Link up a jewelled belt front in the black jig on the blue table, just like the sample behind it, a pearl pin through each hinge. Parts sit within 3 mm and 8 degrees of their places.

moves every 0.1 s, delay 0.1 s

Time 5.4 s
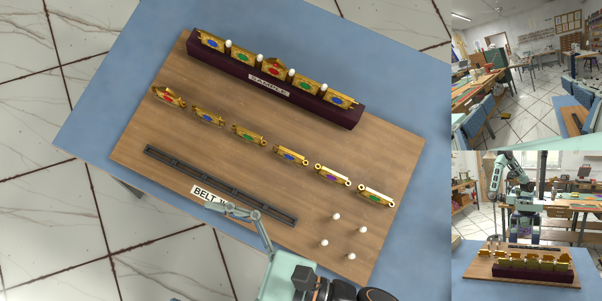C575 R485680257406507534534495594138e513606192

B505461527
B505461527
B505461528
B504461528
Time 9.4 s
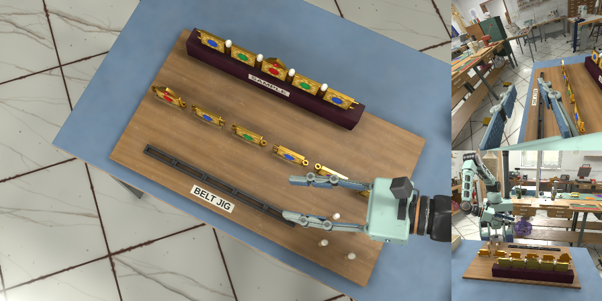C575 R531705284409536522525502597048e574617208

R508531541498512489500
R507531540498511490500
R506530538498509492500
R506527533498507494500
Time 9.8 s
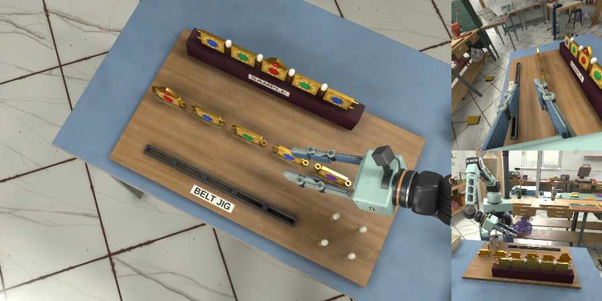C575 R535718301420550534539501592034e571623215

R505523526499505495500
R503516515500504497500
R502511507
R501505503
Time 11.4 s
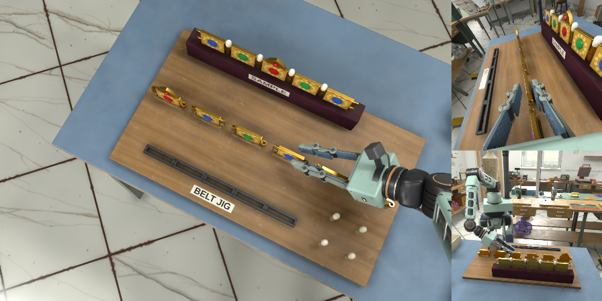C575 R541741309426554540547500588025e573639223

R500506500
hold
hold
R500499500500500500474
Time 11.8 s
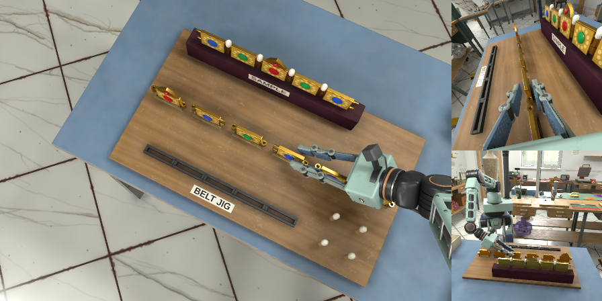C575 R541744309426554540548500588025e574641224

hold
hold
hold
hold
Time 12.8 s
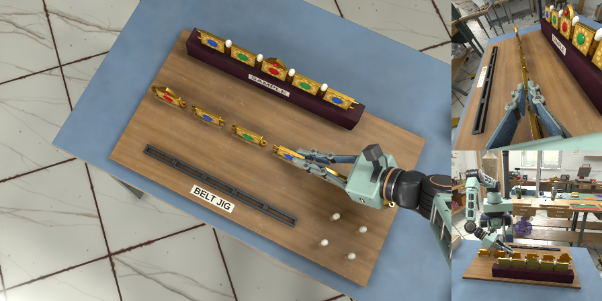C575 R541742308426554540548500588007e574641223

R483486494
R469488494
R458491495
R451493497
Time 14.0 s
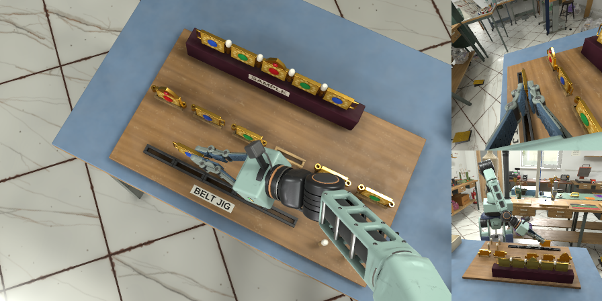C575 R485733309426555540547500588007e554628225

R466502504
R479505503
R491507502
hold
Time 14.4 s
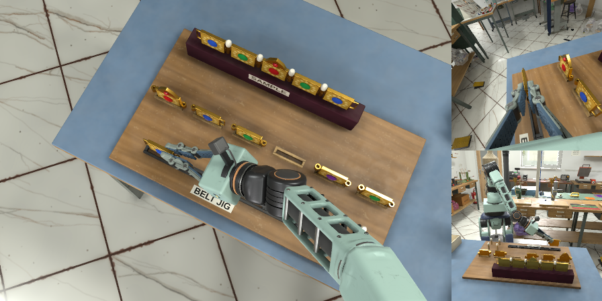C575 R472735311426555540548500588007e547630229

hold
hold
R500500500
R500501500
R498504500
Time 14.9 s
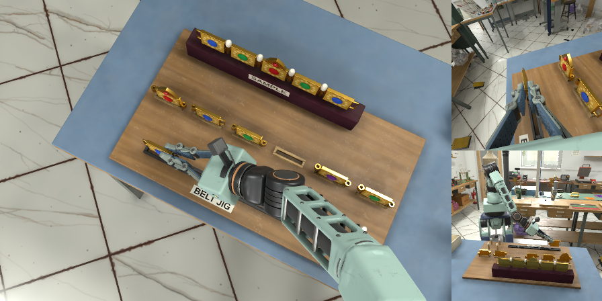C575 R472735311426554540548500588007e547631229

R496507501
R494510502e494508505
R495512502
R497512500
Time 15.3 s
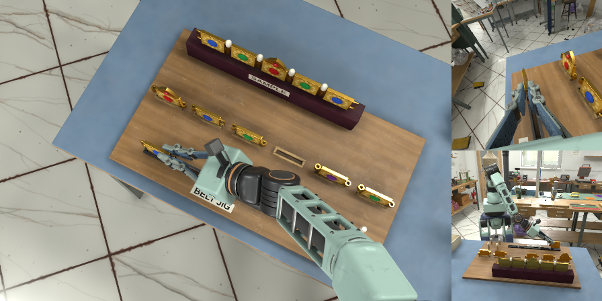C575 R470739311426554540547500588007e546634230

R500509500
R501508500
R500508500
hold
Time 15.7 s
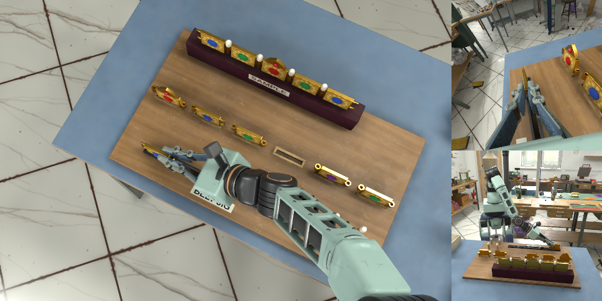C575 R470744311426554540548500588007e545637232

hold
R500501500500500500528
hold
hold
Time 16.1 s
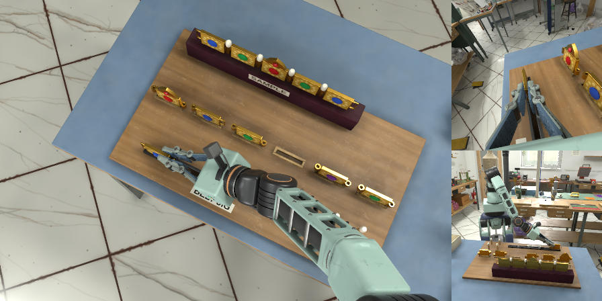C575 R470744311426554540548500588010e546638232

R500500500
hold
hold
R500499500
R500495500
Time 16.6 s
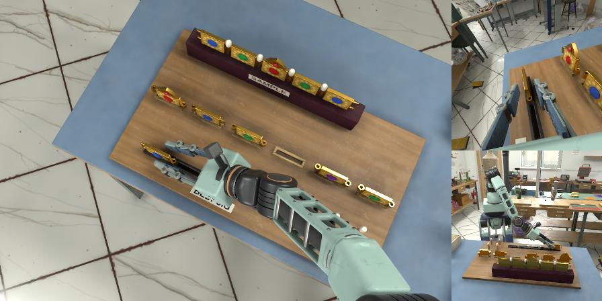C575 R470744311426554540548500588035e546638232

R501491500
R504486500
R510483501
R522485501
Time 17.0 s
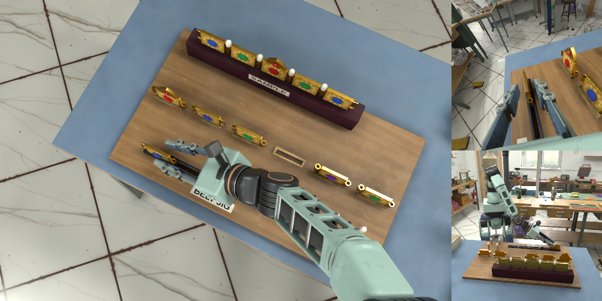C575 R470740311426554540548500588035e546635231

R533488502
R541489505
R546491506
R548492507
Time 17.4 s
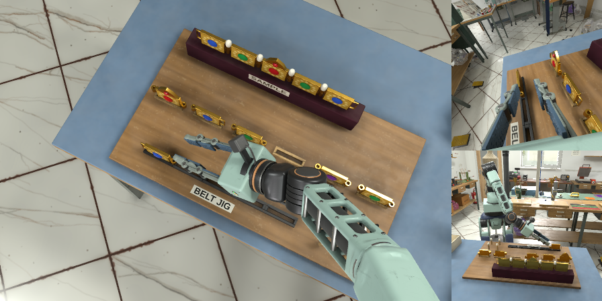C575 R484734312426554540548500588035e550630228

R548494508499499499500
R547495510
R545496511
R538499512
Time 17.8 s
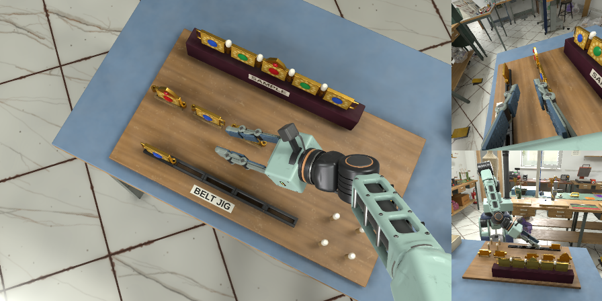C575 R505731315426555539547500588035e557630226

R530502512
R518504509
R509505506
R503503503
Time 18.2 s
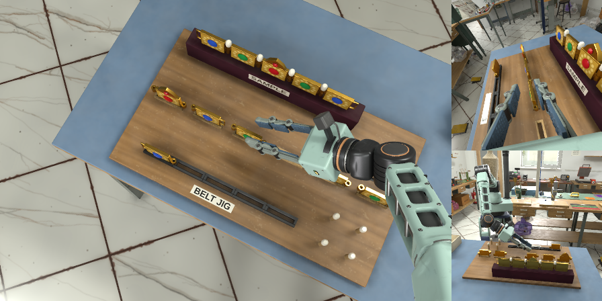C575 R518731320426555539547500588035e561635227

hold
R500500500
hold
R500501500500501500495
R499506500
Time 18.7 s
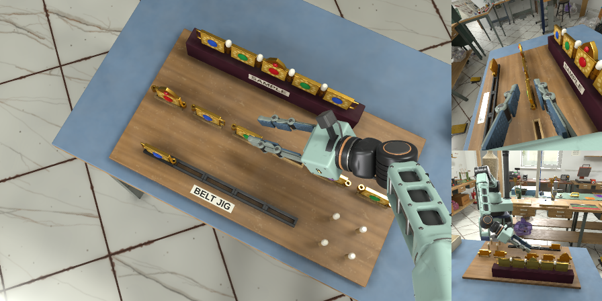C575 R519732320426555539547500588035e561636227

R499511500500500500494
R499518500
R500523500
R500520500
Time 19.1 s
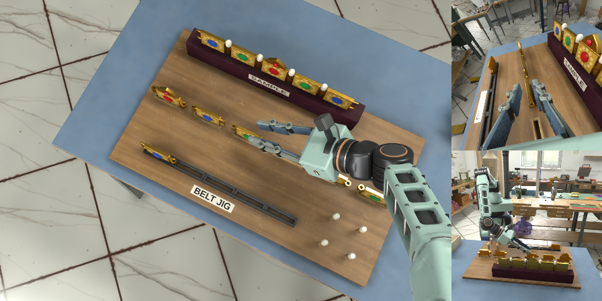C575 R519737320427555539547500588026e562639229

R500514500
R500507500
hold
hold
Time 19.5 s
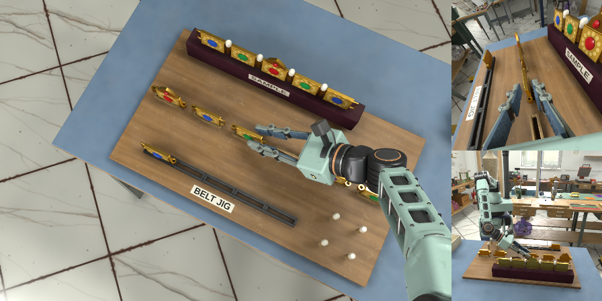C575 R519744320426555539547500588026e562644230

R500500499500499500474
hold
R500500500
hold
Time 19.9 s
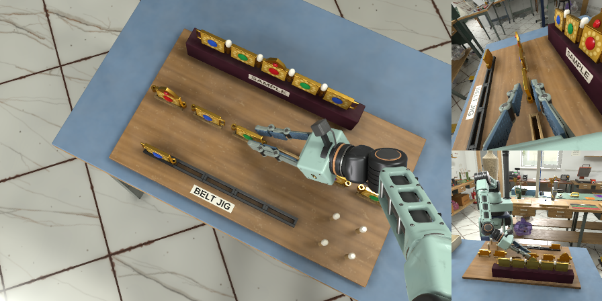C575 R519744320426555539547500588020e562644230

hold
hold
hold
hold
R500496500
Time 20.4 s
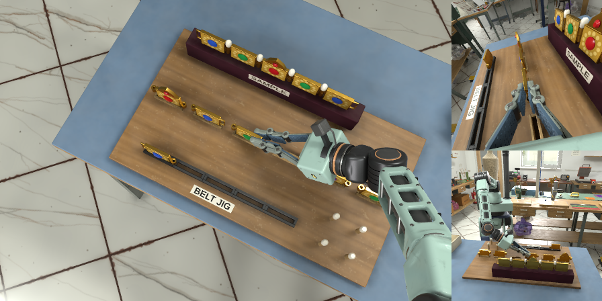C575 R519744320426555539547500588007e562644230

R500491500
R497486498
R491483494
R481485488
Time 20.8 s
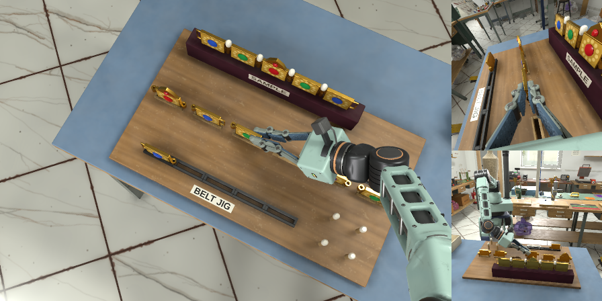C575 R518739320426555539547500588007e562641229

R473488483
R465491478
R462492476
R461494475e489481493
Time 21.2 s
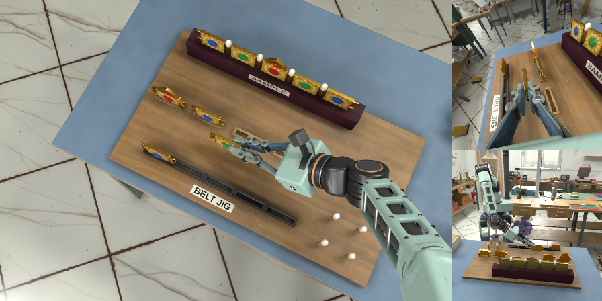C575 R505735312426555539547500588007e559632226

R464496477
R470499481
R478502485
R487506491500500500500
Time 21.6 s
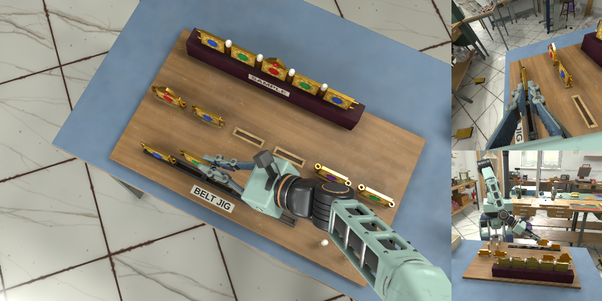C575 R491733303426555539547500588007e555625223

R495507497
R500505500
hold
hold
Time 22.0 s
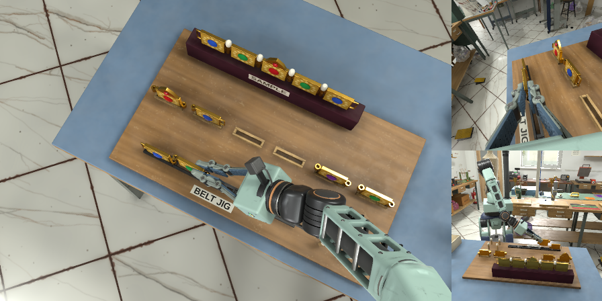C575 R488736301426555539547500588007e555626224

hold
R498503501
R495507502
R494511502
R495512502
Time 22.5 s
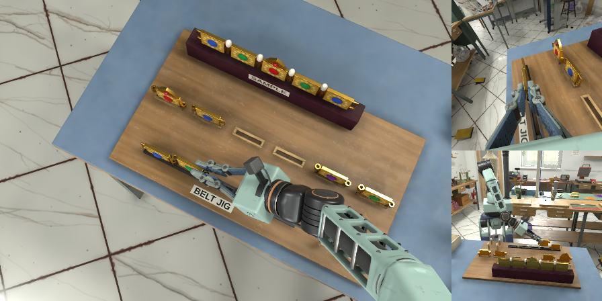C575 R487737302426555539547500588007e555627225

R497511501
R499510501
R500508500
R501507500
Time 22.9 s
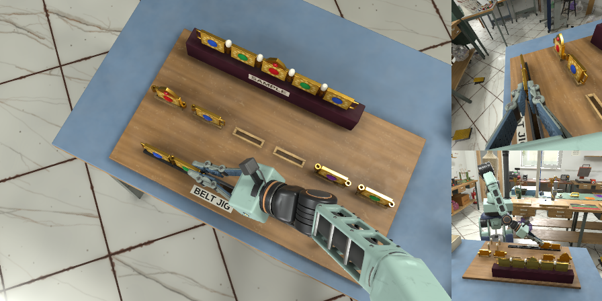C575 R486742302426555539547500588007e555632227

R500503500
R500501500
hold
hold
R500501500500500500528
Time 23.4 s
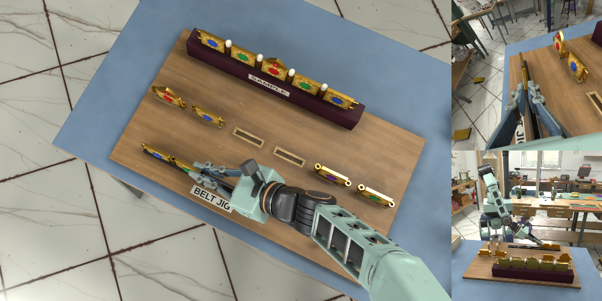C575 R486744302426555539547500588007e556633228

hold
hold
hold
hold
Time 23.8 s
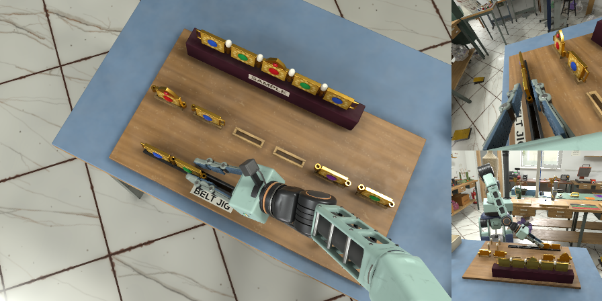C575 R486744302426555539547500588031e556633228

hold
R500497500
R500493500
R502489498
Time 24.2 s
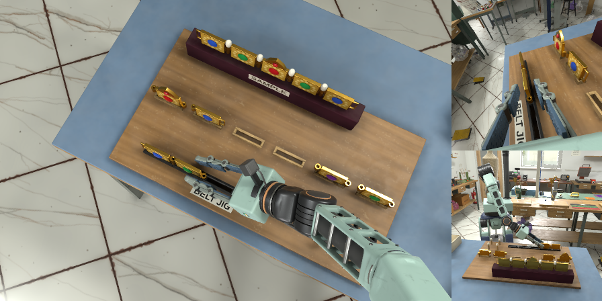C575 R486744302426555539547500588035e556633228

R506485496
R515485491
R526488486
R534491481500500499500
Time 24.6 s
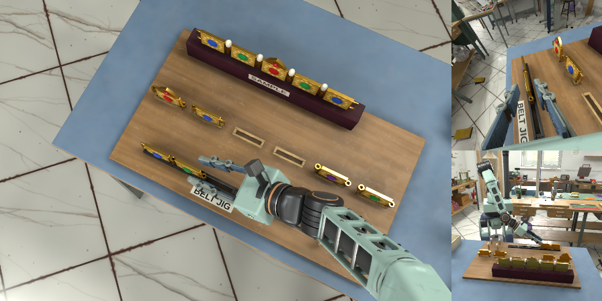C575 R489738300427555539547500588035e557627224

R540493477
R542493475
R543493475499500499500
R543494476
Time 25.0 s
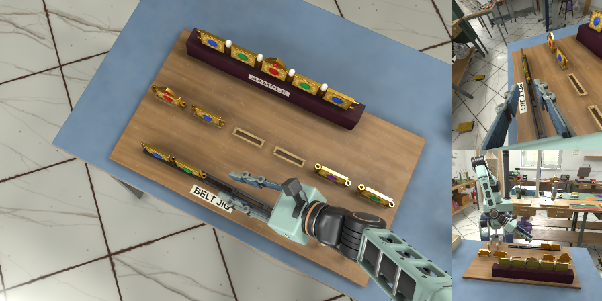C575 R506734290427556540548499588035e564620217

R543495476499499499500
R545496475
R544496474
R542497475499500499500
